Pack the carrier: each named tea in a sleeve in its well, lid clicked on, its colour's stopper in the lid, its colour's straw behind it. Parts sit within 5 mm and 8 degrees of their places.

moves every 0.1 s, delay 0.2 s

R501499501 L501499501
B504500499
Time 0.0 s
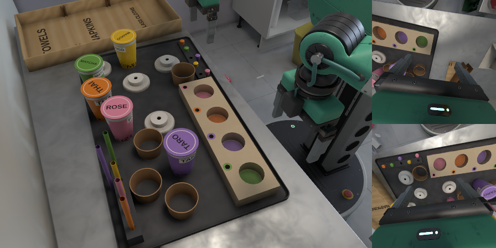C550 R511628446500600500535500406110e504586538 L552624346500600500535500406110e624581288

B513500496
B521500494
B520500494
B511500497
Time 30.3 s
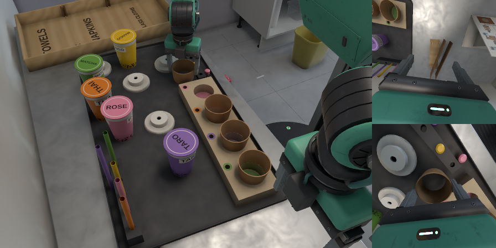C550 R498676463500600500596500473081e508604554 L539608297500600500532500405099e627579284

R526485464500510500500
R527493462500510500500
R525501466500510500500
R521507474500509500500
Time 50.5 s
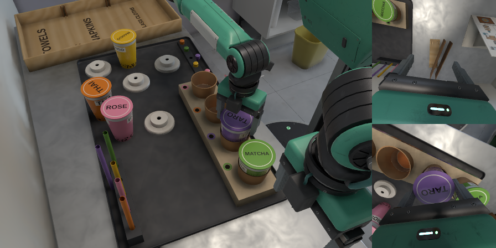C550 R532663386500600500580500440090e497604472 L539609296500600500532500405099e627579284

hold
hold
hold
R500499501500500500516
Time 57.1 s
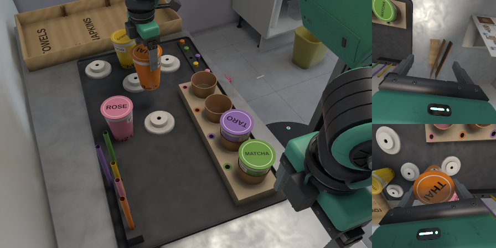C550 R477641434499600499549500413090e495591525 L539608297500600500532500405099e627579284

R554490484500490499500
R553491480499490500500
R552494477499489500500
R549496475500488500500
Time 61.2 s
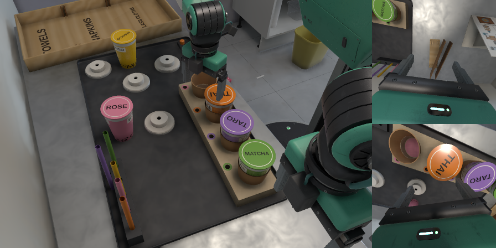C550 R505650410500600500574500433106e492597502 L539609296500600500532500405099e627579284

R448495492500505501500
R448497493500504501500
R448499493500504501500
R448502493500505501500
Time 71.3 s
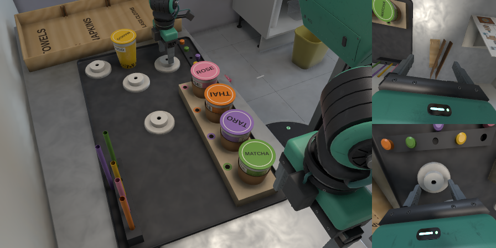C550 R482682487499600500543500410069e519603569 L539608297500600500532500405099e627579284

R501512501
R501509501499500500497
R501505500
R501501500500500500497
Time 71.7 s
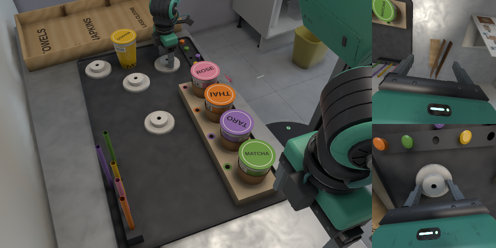C550 R482687487500600500543500410063e519605568 L538609297500600500532500405099e627579284

hold
R501499500500500500497
hold
R500499501500500501497
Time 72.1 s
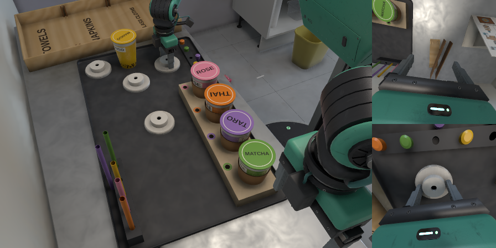C550 R482688487500600500543500410057e519605568 L538608297500600500532500405099e627579284

hold
hold
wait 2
R501492500
R502482499
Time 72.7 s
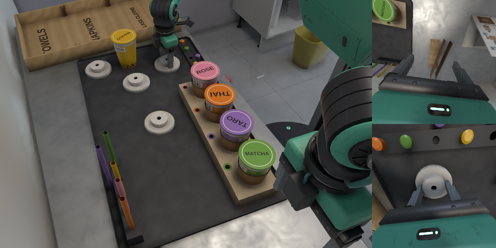C550 R482688487499600500543500410055e519605568 L538608297500600500532500405099e627579284

R503467496500499500500
R506457492
R510453484
R514454477500499500500e488487488
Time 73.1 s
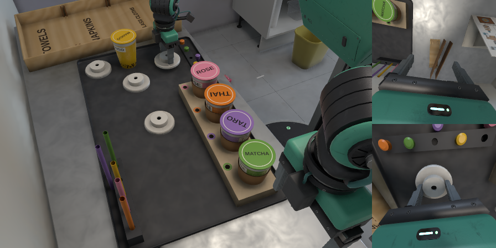C550 R483678486499600500544500410055e519601569 L538608297500600500532500405099e627579284

R518459470
R520464466
R522470462500499499500
R524474460
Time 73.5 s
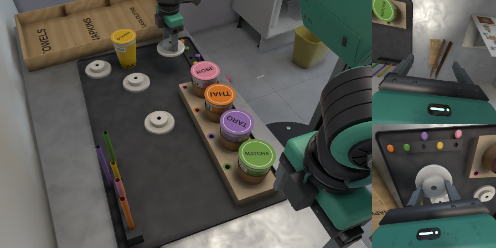C550 R489659475499600500545500411055e513597563 L539609297500600500532500405099e627579284

R526479458
R527483457500499500500e477496459
R527486456e478496456
R527489455499499500500e480498452
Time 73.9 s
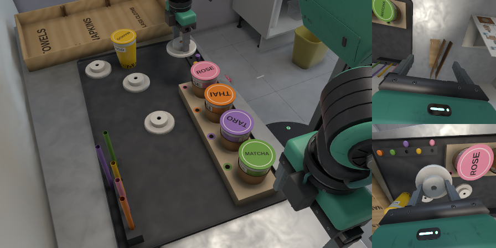C550 R499649457500600500546500411054e503595547 L538608297500600500532500405099e627578284

R527493454e482500448
R527495454499499500500
R528499455
R528502456500499500497
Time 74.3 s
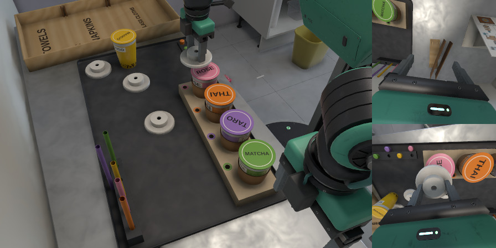C550 R510645437500600500547500412054e495594525 L539609297500600500532500405099e627579284

R525506461500498500509
R520509467
R514512478499499500500
R509512487
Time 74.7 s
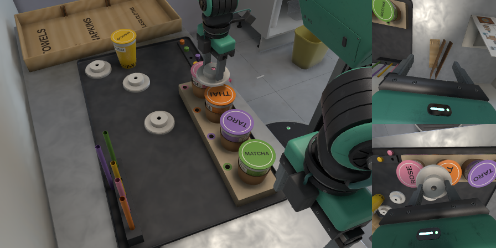C550 R520647418500600500549500413054e492597504 L539609296500600500532500405099e627579284

R504509495
R502505500
R501502502
hold
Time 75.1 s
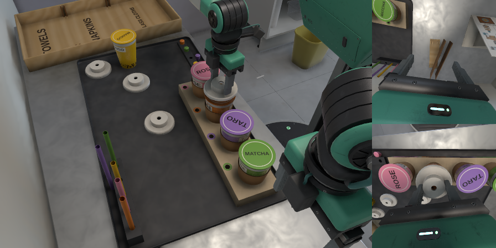C550 R523652412500600500549500413054e492599500 L539609297500600500532500405099e627579284

hold
R500499501500500500496
R500499501500500500509
R501501501500500500509
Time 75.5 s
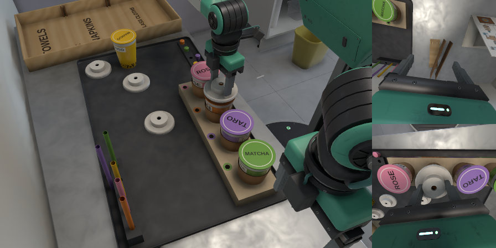C550 R523652413500600500550500413055e492599500 L539609296500600500532500405099e627579284

R501505501
R501509501500500500509
R500510501500500500509
R500510501500500500509
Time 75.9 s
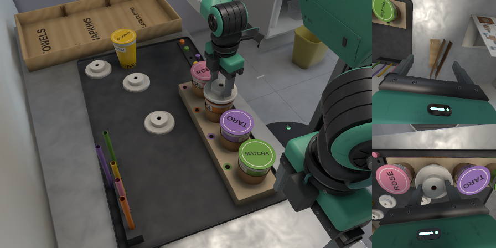C550 R523654413500600500550500413055e493601500 L539609296500600500532500405099e627579284

R501510501
R501509502
R501508502499499500509
R501509502
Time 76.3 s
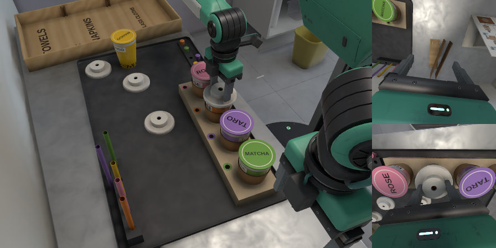C550 R523657413500600500549500413056e493602500 L539608297500600500532500405099e627579284

R500509501500500500500
hold
hold
hold
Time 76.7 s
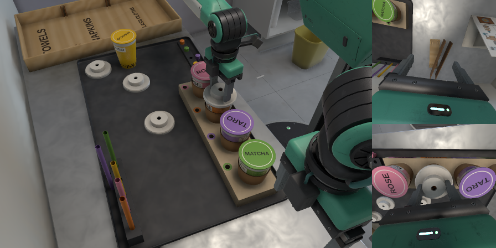C550 R523658413499600500550500413056e493602500 L539609297500600500532500405099e627579284

R501503502
R501498502
R501497501
R501497501
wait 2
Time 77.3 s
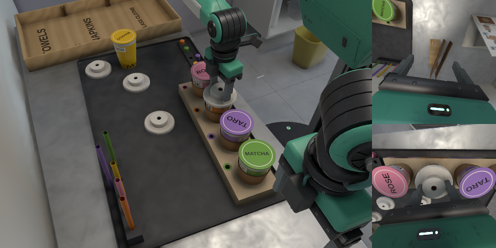C550 R523658413500600500550500413056e493602500 L538609296500600500532500405099e627579284

hold
hold
R500497502
hold
hold
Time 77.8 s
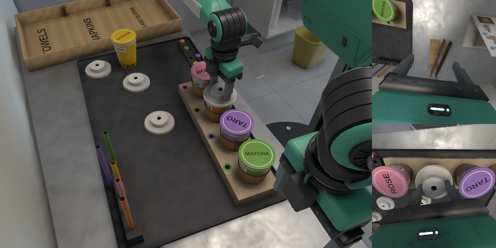C550 R523657413500600500550500413056e493602500 L538609296500600500532500405099e627579284

R501497501
hold
hold
hold
R501499501
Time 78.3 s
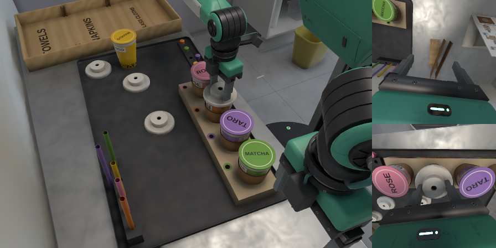C550 R523657413500600500550500413056e493602500 L539609296500600500532500405099e627579284

hold
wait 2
R500498502500500500513
hold
hold
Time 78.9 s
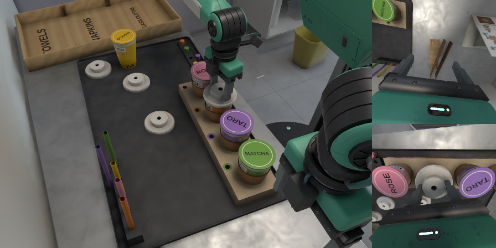C550 R523657413500600500550500413059e493602500 L539609296500600500532500405099e627579284

hold
hold
R500495501500501500500
R498488501500503500500
R487482503500507500500
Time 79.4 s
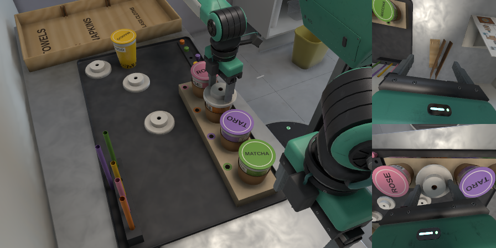C550 R523656413500600500549500413069e493602500 L539609296500600500532500405099e627579284

R471479505500511500500
R458483508500512500500
R452490510500511500500
R449497513500510500500
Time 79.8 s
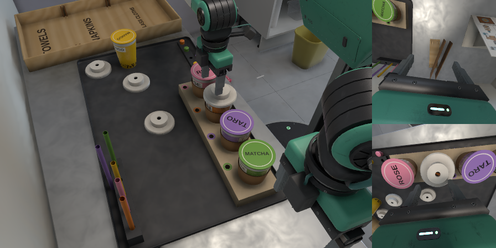C550 R512649415500600500537500407069e492597505 L539609296500600500532500405099e627579284

R449501514500509501500
R449504516500508501500
R450506518500508501500
R451508521500508500500
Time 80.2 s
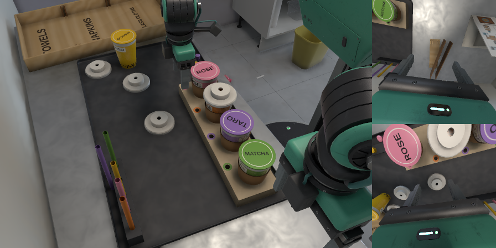C550 R490649420500600500524500403069e493597513 L539609296500600500532500405099e627579284

R452509523500507500500
R454510524500507501500
R455511526500507501500
R456512528500507501500
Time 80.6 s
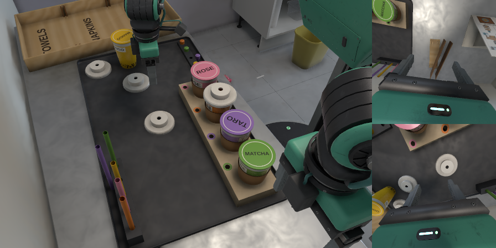C550 R471652429500600500514500401069e494597518 L539609297500600500532500405099e627579284

R457513530500507501500
R459513531500507501500
R461514533500507500500
R462515535500507500500
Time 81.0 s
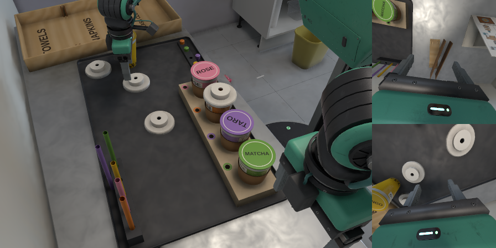C550 R450659442500600500503500400069e495599524 L539609297500600500532500405099e627579284

R464516535500507501500
R465516537500508501500
R467517538500508501500
R469519539500508501500
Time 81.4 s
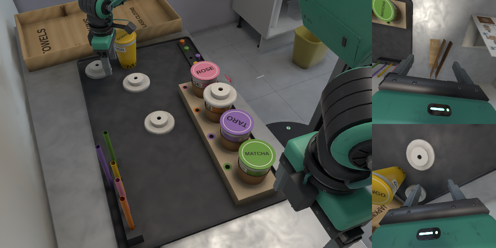C550 R435666458500600500492500400069e496602527 L539609297500600500532500405099e627579284

R470520539500509500500
R474520536500510500500
R479519531500510501500
R486516522500509501500
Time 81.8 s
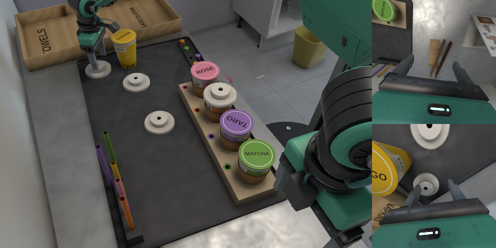C550 R422674474500600500478500402069e497605528 L538608297500600500532500405099e627579284

R493511512500508501500
R499508505501505501500
R500505502
R501502501500501500500
